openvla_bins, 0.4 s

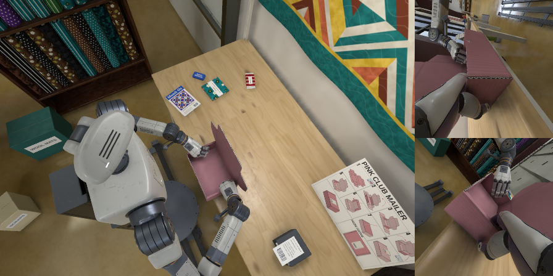R 100 270 1184, 17 22 96, -49 -83 28, 10, tips 16 34 122, 21 59 125, 4 59 124, -12 58 121, -28 58 109. L -22 72 1275, 61 7 79, -48 -76 43, 6, tips 15 -33 125, 21 -53 126, 4 -55 125, -12 -57 122, -29 -57 111. Base. Camera 2021, -2 -40 -92

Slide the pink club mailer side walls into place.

161 113 134 128 128 132 0 128 130 128 127 125 127 128 125 128 128 128 128 128 128 128 164 111 134 128 129 131 0 129 124 127 128 130 127 128 129 128 128 129 128 128 128 128 128 128 128
